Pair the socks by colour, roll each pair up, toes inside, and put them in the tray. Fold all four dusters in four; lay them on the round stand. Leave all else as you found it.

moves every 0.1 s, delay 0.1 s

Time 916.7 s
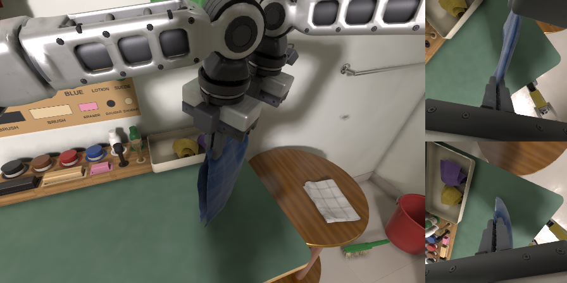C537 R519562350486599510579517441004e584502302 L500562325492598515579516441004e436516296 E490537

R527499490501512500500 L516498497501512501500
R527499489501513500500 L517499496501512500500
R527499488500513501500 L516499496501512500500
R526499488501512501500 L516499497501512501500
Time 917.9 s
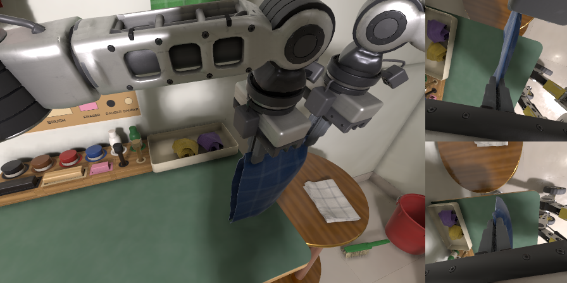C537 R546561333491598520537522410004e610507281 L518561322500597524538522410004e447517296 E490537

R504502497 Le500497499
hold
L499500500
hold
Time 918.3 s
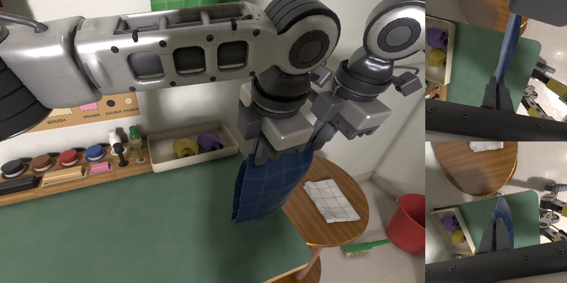C537 R548562331492597521532523408004e612508279 L519562321501597525533523409004e448516296 E490537

hold
hold
hold
hold
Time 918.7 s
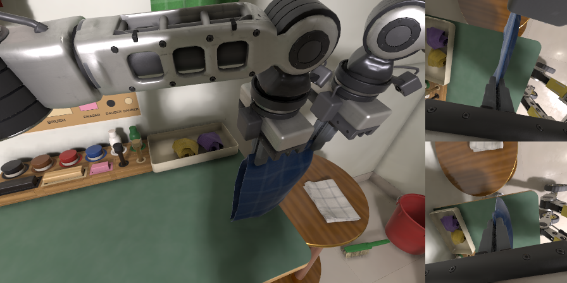C537 R548562331492597521532523408004e612508279 L519562321501597525533523409004e448516296 E490537

hold
hold
hold
hold
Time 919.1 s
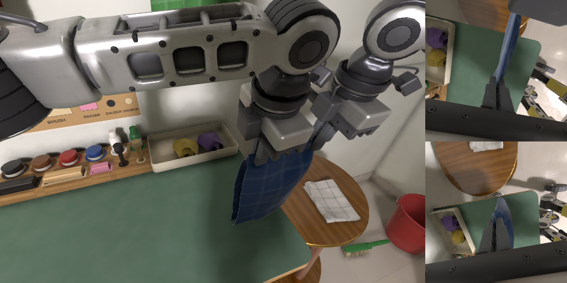C537 R548562331492597521532523408004e612508279 L519562321501597525533523409004e448516296 E490537

hold
hold
hold
hold
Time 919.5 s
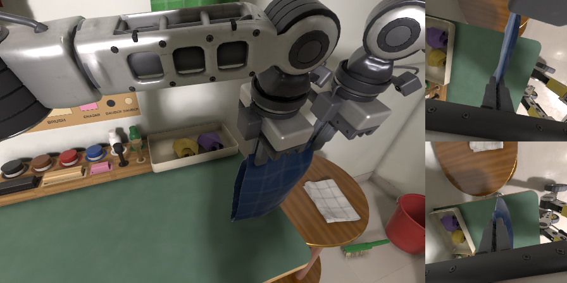C537 R548562331492597521532523408004e612508279 L519562321501597525533523409004e448516296 E490537

hold
hold
hold
hold
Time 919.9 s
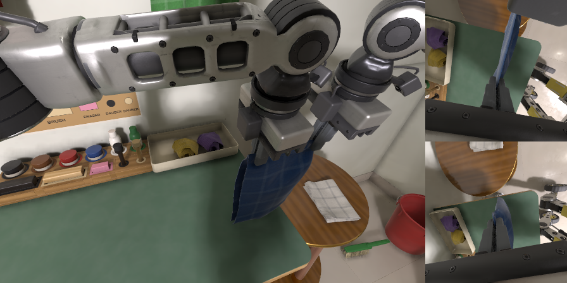C537 R548562331492597521532523408004e612508279 L519562321501597525533523409004e448516296 E490537

hold
hold
hold
hold
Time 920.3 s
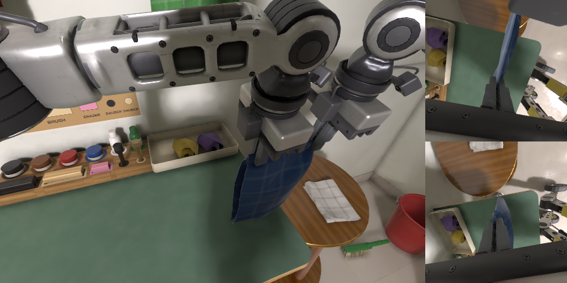C537 R548562331492597521532523408004e612508279 L519562321501597525533523409004e448516296 E490537

hold
R500502504 L498503504
R499505509501500500500 L497506509501500500500
R498509514502500500500 L496509514502500501500
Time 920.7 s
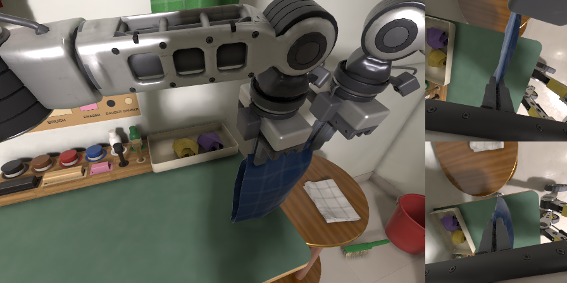C537 R548563333492597522532523408004e612508280 L519563323501597525533523409004e448516296 E490537

R496511518503501500500 L494511518
R495512521503501501500 L493513521502500501500
R494512523504500501500 L492513523504499501500
R494511524504500501500 L492511523504499502500
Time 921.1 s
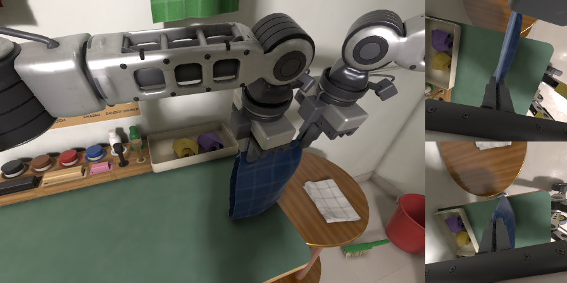C537 R546567340491596525531527409004e609509283 L517567330500596528533526409004e447519297 E490537

R493510524504501501500 L491509524504499502500
R492509525505500501500 L490510524504500502500
R492509525505500502500 L490510524505500502500
R492510524505500502500 L490510524505499502500
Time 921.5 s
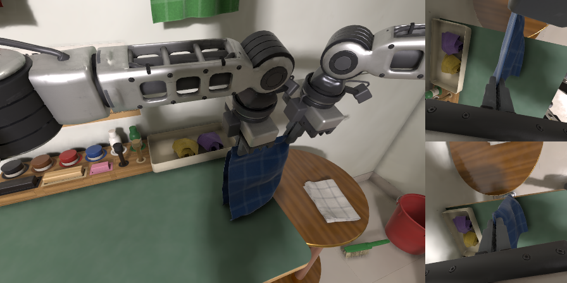C537 R542572352489594531530533411004e604510290 L513572342497594534533533412004e447522297 E490537

R493511524505500501500e489500512 L491511524504499502500e501503499
R493512524504500501500 L491513523503499501500
R493514522503500501500 L491514522503499501500
R493515521503501501500 L491515521503500501500
